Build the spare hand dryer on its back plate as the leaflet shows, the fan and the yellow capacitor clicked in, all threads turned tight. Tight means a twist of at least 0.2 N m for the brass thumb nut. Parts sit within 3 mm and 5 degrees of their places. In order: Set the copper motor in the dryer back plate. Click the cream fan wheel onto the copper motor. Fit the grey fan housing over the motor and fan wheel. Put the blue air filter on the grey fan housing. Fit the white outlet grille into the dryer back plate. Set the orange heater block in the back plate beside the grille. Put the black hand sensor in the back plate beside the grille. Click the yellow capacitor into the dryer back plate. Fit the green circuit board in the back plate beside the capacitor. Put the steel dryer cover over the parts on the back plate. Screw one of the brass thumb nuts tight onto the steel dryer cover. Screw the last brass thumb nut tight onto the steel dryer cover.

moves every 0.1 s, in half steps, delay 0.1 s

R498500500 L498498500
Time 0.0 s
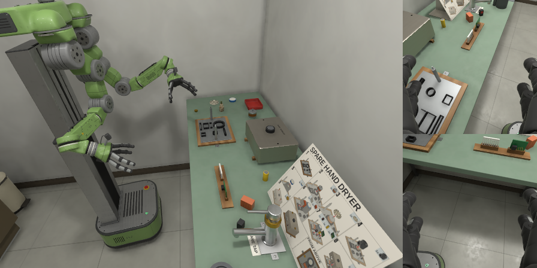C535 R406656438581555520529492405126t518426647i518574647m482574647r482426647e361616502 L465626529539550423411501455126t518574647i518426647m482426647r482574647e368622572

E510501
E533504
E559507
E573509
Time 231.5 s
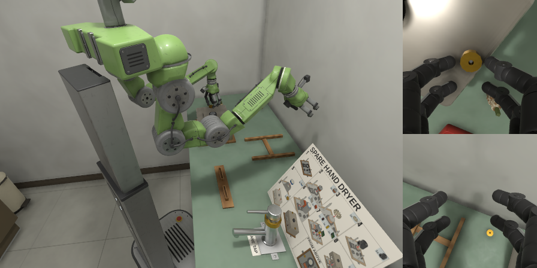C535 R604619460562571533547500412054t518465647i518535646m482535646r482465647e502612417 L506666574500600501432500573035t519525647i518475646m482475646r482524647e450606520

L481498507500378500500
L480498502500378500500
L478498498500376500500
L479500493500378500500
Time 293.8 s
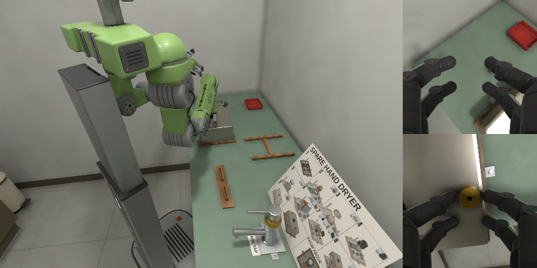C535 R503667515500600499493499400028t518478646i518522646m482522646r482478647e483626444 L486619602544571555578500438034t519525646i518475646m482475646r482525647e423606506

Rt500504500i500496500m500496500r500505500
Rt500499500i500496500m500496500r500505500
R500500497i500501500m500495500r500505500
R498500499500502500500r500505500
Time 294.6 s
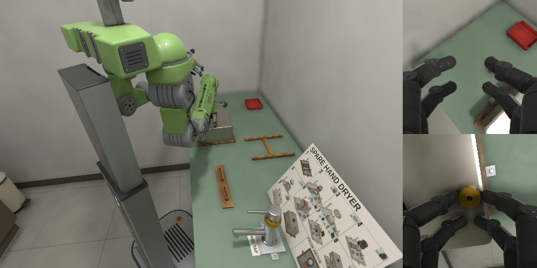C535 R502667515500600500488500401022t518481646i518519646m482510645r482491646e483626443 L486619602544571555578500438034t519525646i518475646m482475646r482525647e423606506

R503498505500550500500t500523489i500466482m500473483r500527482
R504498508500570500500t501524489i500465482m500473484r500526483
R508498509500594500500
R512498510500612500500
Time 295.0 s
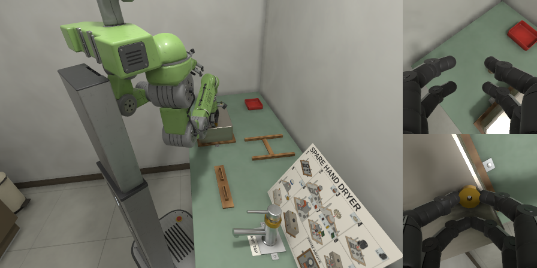C535 R503667516499600500456500410019t518483646i518518646m482506643r482496643e483624444 L486619602544571555578500438034t519525646i518475646m482475646r482525647e423606506

R515498507500622500500
R517498504500622500500
R518498500500622500500
R519498495498622499500
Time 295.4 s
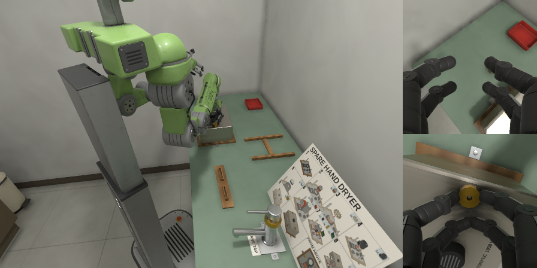C535 R506667519499600500404499473019t519483646i518517646m482506643r482496643e484620446 L486619602544571555578500438034t519525646i518475646m482475646r482525647e423606506

R518498491498624499500e507490501
R516498487500624500500e505490494
R513498485500622500500
R510498482500622500500
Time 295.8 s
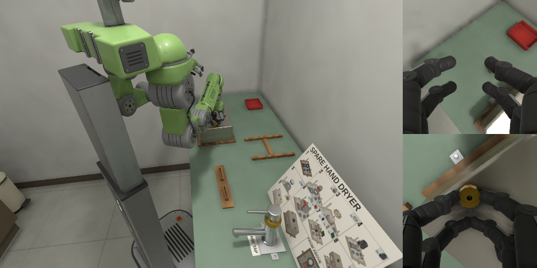C535 R510667518500600500419500558019t519483646i518517646m482506643r482496643e486617446 L486619602544571555578500438034t519525646i518475646m482475646r482525647e423606506

R507498479500622500500
R502496478500622500500
R498496477500622500500 Le503510505
R494498479500624500500
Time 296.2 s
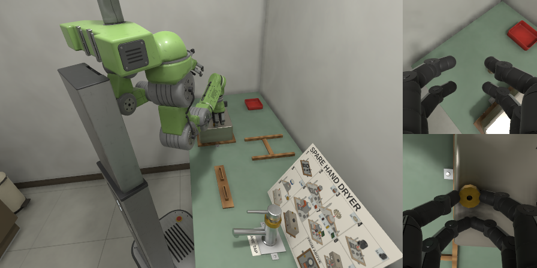C535 R512667514500600500505500600019t519483646i518518646m482506643r482496643e485612441 L486619602544571555578500438034t519525646i518475646m482475646r482525647e423606506

R490498481500624500500
R486496483500624500500
R483498486500622500500e493494489
R482498490500622500500
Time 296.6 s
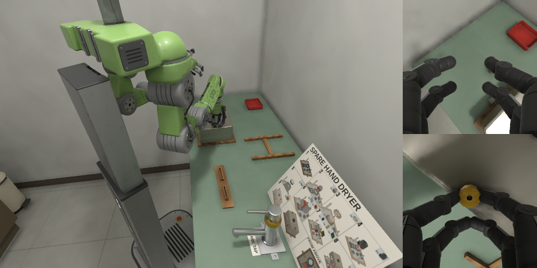C535 R510667510500600500581500559019t519483646i518518646m482506643r482496643e483609437 L486619602544571555578500438034t519525646i518475646m482475646r482525647e423606506

R481498495500622500500e494506495
R480496499500622500500i501465481m500474484e496510499 Le500496500
R482496503500622500500i501465481e496506502
R483498504500612500500i501465481
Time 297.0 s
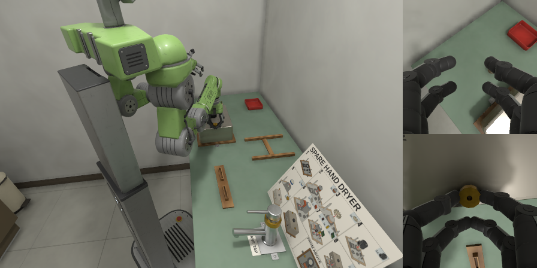C535 R506667510500600500599500486019t519483646i518517646m482506643r482496643e482610437 L486620602544571555578500438034t519525646i518475646m482475646r482525647e423607506

R489498504502572501500i502466481
Ri502465481
Ri502465481
Ri502465481
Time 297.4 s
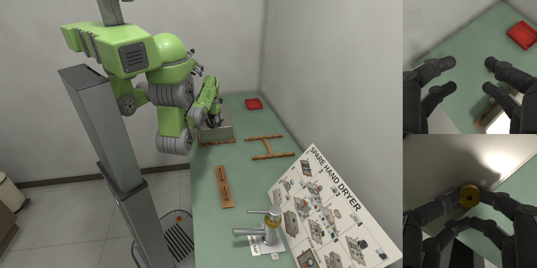C535 R504667511499600500578501437019t519483646i518517646m482506643r482496643e482609437 L486619602544571555578500438034t519525646i518475646m482475646r482525647e423606506

Rt499518492i501473487m500480489r500520488
Rt500506498i501490497m500493497r500507497
Rt500499500i500501500m500501500r500499500
R500498497500498500500i500501500
R500498497500496500500t500498500i500501500m500501500r500499500
R501498496500492500500t500498500i500501500m500502500r500499500
R503498497500484500500t500494500i500505500m500507501r500493501
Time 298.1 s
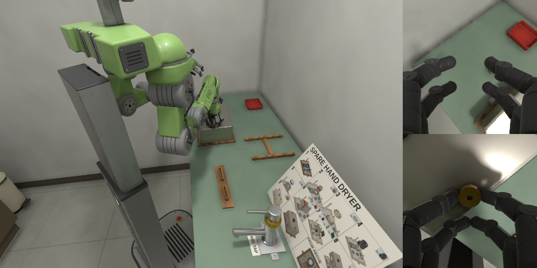C535 R504667511499600500580501440025t519480646i518521647m482508644r482493644e482609437 L486619602544571555578500438034t519525646i518475646m482475646r482525647e423606506

R505498494500468500500t500494500i500507500m500514502r500485502
R506496492501450498500t500497500i500504500m500513502r500485502
R509496492501430498500i500501500m500510501r500489501
R512496495500412500500m500505501
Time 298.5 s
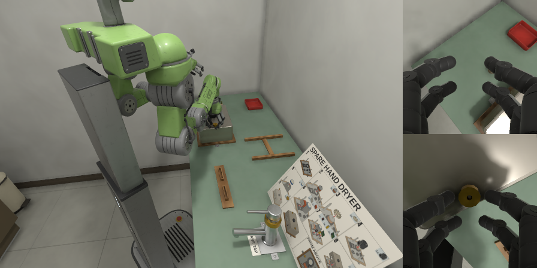C535 R505666510500600500593500463035t519475646i518526647m482521646r482479646e482609437 L486619602544571555578500438034t519525646i518475646m482475646r482525647e423606506

R515498497500396500500m500503501r500497500e508520509 Le502498501
R518498500500384500500
R517498504500378500500m500501500
R516496508500378500500
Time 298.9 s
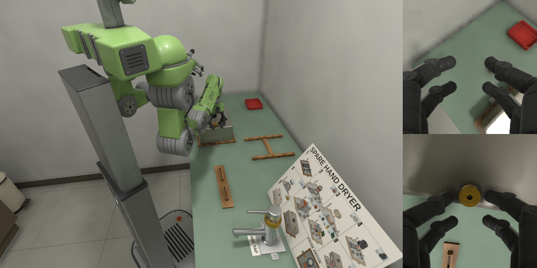C535 R509666510500600500587500549035t519475646i518525647m482524647r482475646e484614438 L486619602544571555578500438034t519525646i518475646m482475646r482525647e423606506

R512500510500378500500
R508500512500378500500
R506498515500378500500
R502498517500378500500
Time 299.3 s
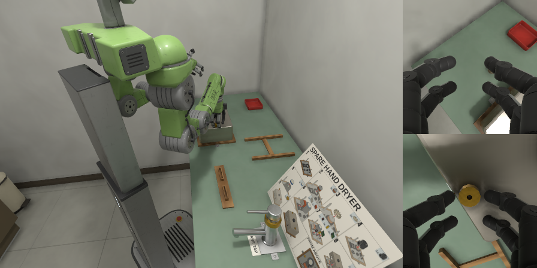C535 R511666513500600500528500596035t519475646i518525647m482525647r482475646e485616441 L486619602544571555578500438034t519525646i518475646m482475646r482525647e423606506

R497498516502376501500
R493498515502376501500
R490498512503378500500
R487498510501378498500
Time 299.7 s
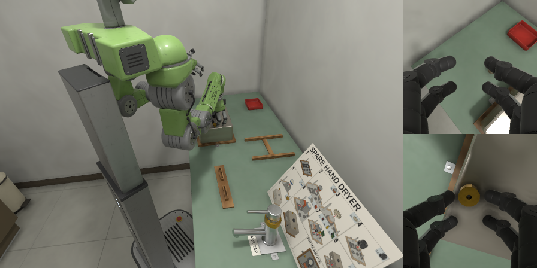C535 R511666517499600500443500582035t519475646i518525647m482525647r482475646e486618445 L486619602544571555578500438034t519525646i518475646m482475646r482525647e423606506

R484498507500378500500
R482500503500378500500
R482500500500378500500
R481500495500378500500
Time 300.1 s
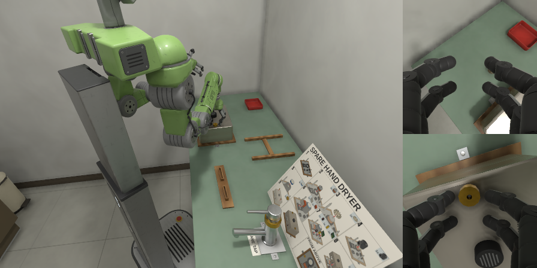C535 R507666519500600500400500507035t519475646i518525647m482525647r482475646e485621447 L486619602544571555578500438034t519525646i518475646m482475646r482525647e423606506

R482498490500378500500
R483498489502378501500
R486498486502378501500
R490500481500378500500
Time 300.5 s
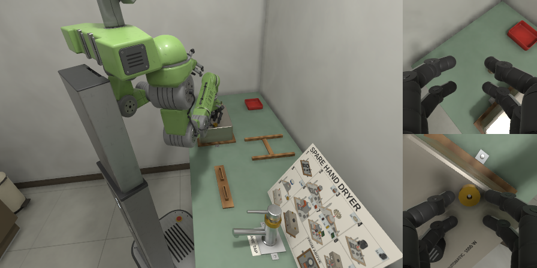C535 R503666517500600500440500420035t519475646i518525647m482525647r482475646e484625446 L486619602544571555578500438034t519525646i518475646m482475646r482525647e423606506

R494502479500378500500e494508485
R497502479500384500500
R498502483500412500500
R500502487500444500500
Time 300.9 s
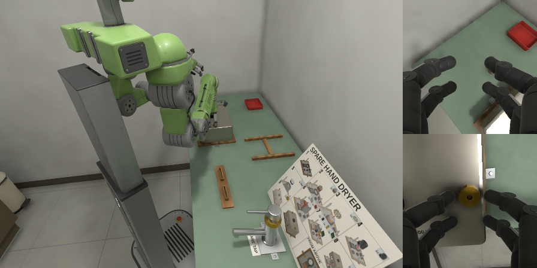C535 R503667514500600500509500400035t519475646i518525647m482525647r482475646e483627443 L486619602544571555578500438034t519525646i518475646m482475646r482525647e423605506

R501500496500474500500
hold
R500498497500498500500
hold
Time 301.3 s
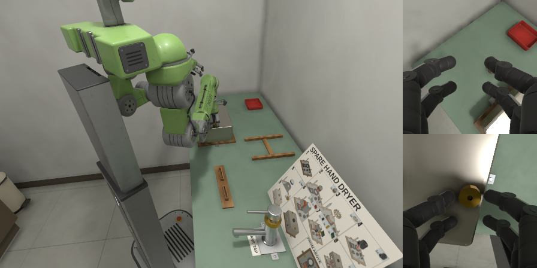C535 R503667513500600500527500404035t519475646i518525647m482525647r482475646e483628443 L486619602544571555578500438034t519525646i518475646m482475646r482525647e423605506

hold
Rt500502500i500497500m500497500r500502500
Rt500504500i500495500m500495500r500504500
Rt500504500i500495500r500504500
R500498497503502500500t500504500i500495500m500495500r500504500
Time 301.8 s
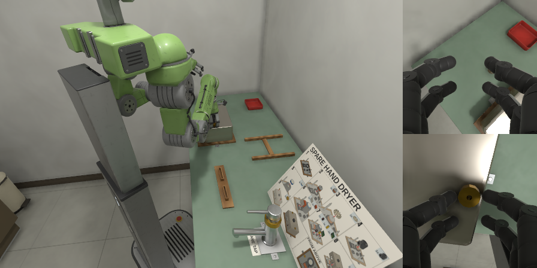C535 R503667513500600500527500404027t519478646i518521647m482521647r482478646e483628443 L486619602544571555578500438034t519525646i518475646m482475646r482525647e423605506

Rt500504500i500495500m500495500r500504500
Rt500504500i500494500m500495500r500504500
Rt500499500i500500499m500495500r500504500
Rt500499500i500500499m500495500r500504500
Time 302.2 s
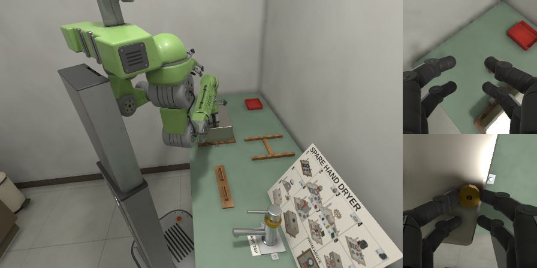C535 R503667513500600501526501404023t519480647i518519647m482515647r482483646e483628442 L486619602544571555578500438034t519525646i518475646m482475646r482525647e423605506

Rm500495500r500504500
Rr500504500
Rr500504500
Rt500507498i500490497m500491496r500508497
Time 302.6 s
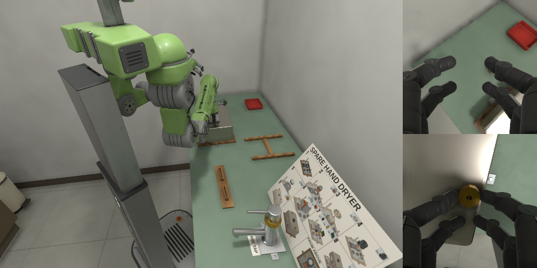C535 R503667513500600501526501404024t519480647i518520647m482511647r482487646e483628442 L486619602544571555578500438034t519525646i518475646m482475646r482525647e423605506

Rt500522490i500469485m500471483r500527484
Rt500534481i500454470m500459468r500540469
Rt500536477i500451464m500460465r500541466
Rt500536478m500460466
Rr500540468
hold
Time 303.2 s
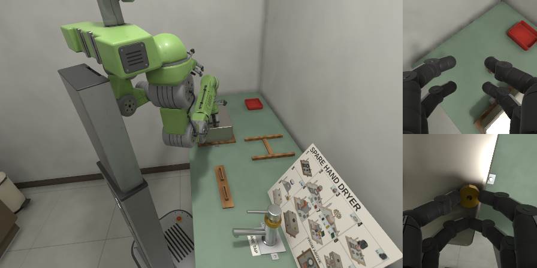C535 R503667513500600501526501404018t519483645i518517646m482503643r482494643e483629442 L486619602544571555578500438034t519525646i518475646m482475646r482525647e423605506

R500498497500502500500i500451464
hold
hold
R500498497500502500500
R498498499500508500500
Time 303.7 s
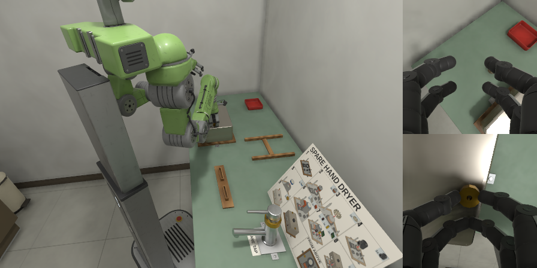C535 R503667513500600500525500403018t519483645i518517646m482503643r482494643e483628442 L486619602544571555578500438034t519525646i518475646m482475646r482525647e423605506

R500498500500518500500
R499498502500530500500
R499498504500546500500
R499498507501564498500
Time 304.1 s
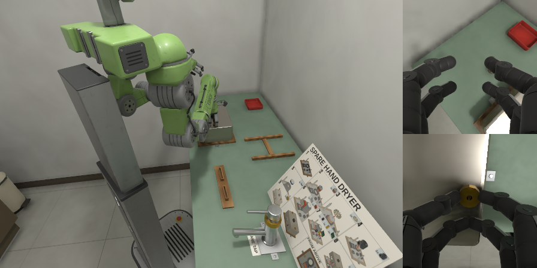C535 R502667514500600500504500400018t519483645i518517646m482503643r482494643e483627443 L486619602544571555578500438034t519525646i518475646m482475646r482525647e423605506

R502496510501584498500
R505496512500600500500
R508498512500608500500
R511496509500610500500
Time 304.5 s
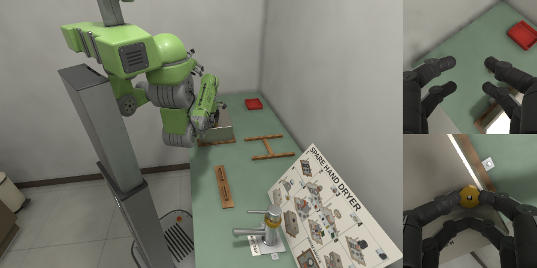C535 R503667517500600500449500414018t519483645i518517646m482503643r482494643e483624444 L486619602544571555578500438034t519525646i518475646m482475646r482525647e423605506

R515496507501610498500
R515498504501610498500
R516496500501610498500
R517496498502612501500
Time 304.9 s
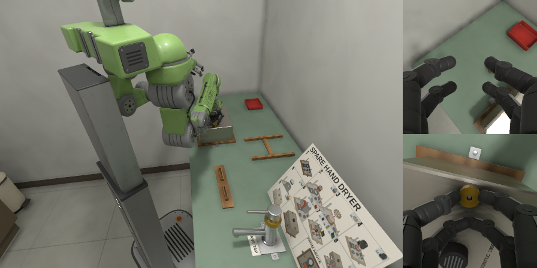C535 R506667519500600500403500477018t519483645i518517646m482503643r482494643e484620446 L486619602544571555578500438034t519525646i518475646m482475646r482525647e423605506

R518496494500610500500e507488501
R516496490500610500500
R513496487500610500500
R511496486500610500500
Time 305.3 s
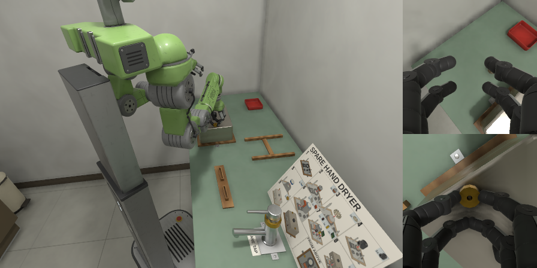C535 R510667518500600500422500563018t519483645i518517646m482503643r482494643e485616445 L486619602544571555578500438034t519525646i518475646m482475646r482525647e423605506

R510498482500610500500
R505496481500610500500
R503496481500604500500
R501498483500592500500
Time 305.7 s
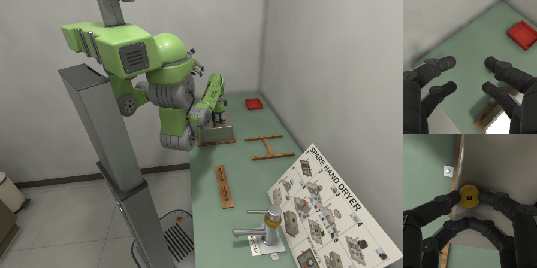C535 R512667515500600500480500598018t519483645i518517646m482503643r482494643e485614443 L486619602544571555578500438034t519525646i518475646m482475646r482525647e423605506

R499496489500558500500
hold
hold
R500496497
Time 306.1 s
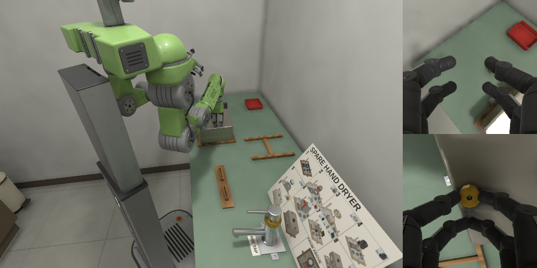C535 R512667514500600500514500599018t519483645i518517646m482503643r482494643e485612441 L486619602544571555578500438034t519525646i518475646m482475646r482525647e423605506

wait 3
R498494496
hold
Rt499535479i501451463
hold
hold
R499496494502506501500
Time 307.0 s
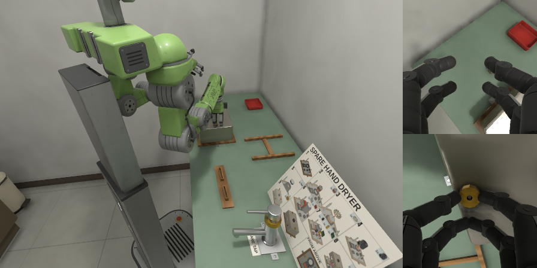C535 R512667514501600500514500599018t518483645i518517646m482503643r482494643e485612441 L486619602544571555578500438034t519525646i518475646m482475646r482525647e423605506

R499496494502516501500
R498494493500526500500
R498494490500536500500e501500498
R496496489500550503500
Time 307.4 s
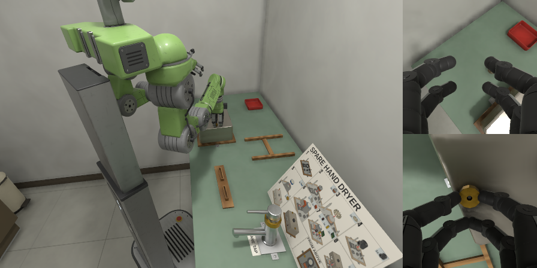C535 R511667513501600500528500596018t518483645i518517646m482503643r482494643e485612440 L486619602544571555578500438034t519525646i518475646m482475646r482525647e423606506

R495496488500562503500
R493494486500568500500
R492494488500570500500
R490496490500568500500
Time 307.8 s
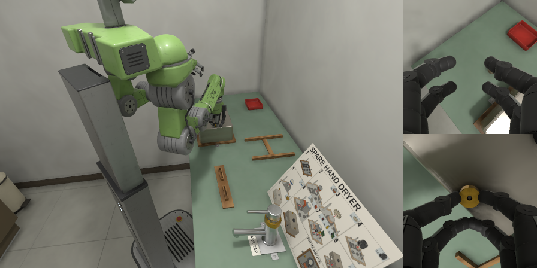C535 R510667511500600500567500574018t518483645i518517646m482503643r482494643e484610438 L486619602544571555578500438034t519525646i518475646m482475646r482525647e423606506

R490494490502568501500
R489494491502568501500
R491496492500562500500
R494494495500538500500
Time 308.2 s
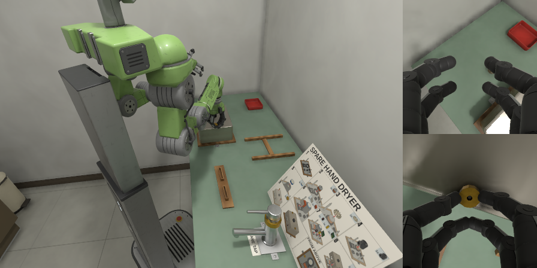C535 R509667510500600500592500539018t517483645i518517646m482503643r482494643e483608437 L486619602544571555578500438034t519525646i518475646m482475646r482525647e423606506

R497494495
hold
hold
R497496495502518501500
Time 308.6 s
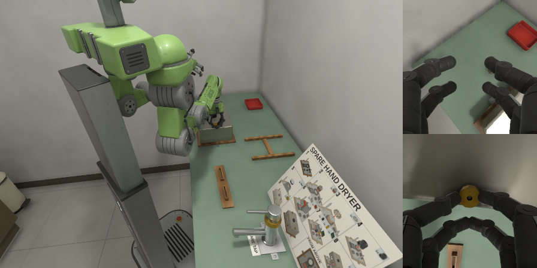C535 R508667510500600500597500523018t517483645i518517646m482503643r482494643e483607437 L486619602544571555578500438034t519525646i518475646m482475646r482525647e423606506

R494496495502534501500
R494494495500540500500
R493494496500540500500
R493496496501538498500
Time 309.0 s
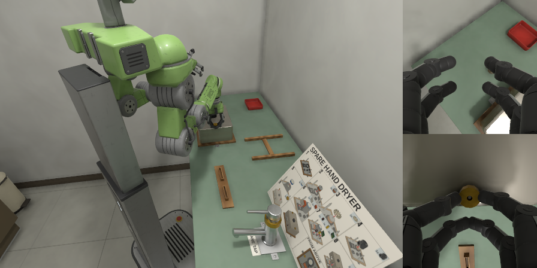C535 R507667510500600500600500501018t517483645i518517646m482503643r482494643e482605436 L486619602544571555578500438034t519525646i518475646m482475646r482525647e423606506

R494496495503534500500t502535479i499451462
R495494496502522501500
Ri499451462e502536501
Ri499451462
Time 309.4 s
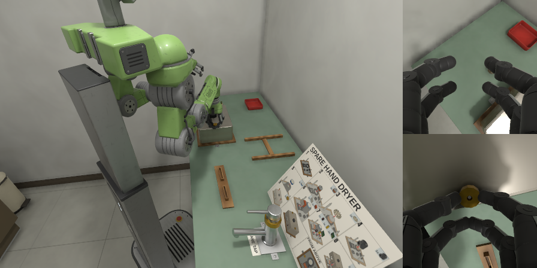C535 R506667510500600500598500482018t517483645i518517646m482503643r482494643e482605436 L486619602544571555578500438034t519525646i518475646m482475646r482525647e423606506

Ri499451462
R498494496501504498500i498451462
R495494496501516498500i498451462
R494494498500532500500i498451462
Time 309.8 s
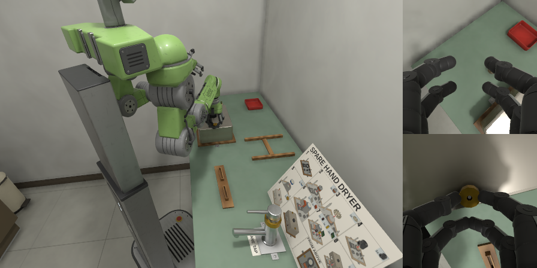C535 R506667510500600500597500477018t518483645i518517646m482503643r482494643e482604436 L486619602544571555578500438034t519525646i518475646m482475646r482525647e423606506

R494494498502540501500i498451462
R493494499502540501500i498451462
R494494498501528498500i498451462
R497494497501516498500i498451462
